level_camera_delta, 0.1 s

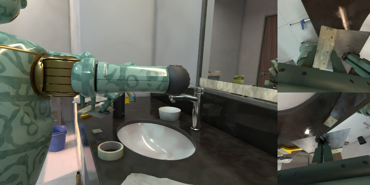R -155 242 873, -57 81 16, -26 1 -97, 5. L -232 241 894, -1 100 1, 97 1 -26, 41. Camera 347, 0 18 98, 100 -2 0

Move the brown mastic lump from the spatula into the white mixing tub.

R500501500500500500504 L500499500499501499490
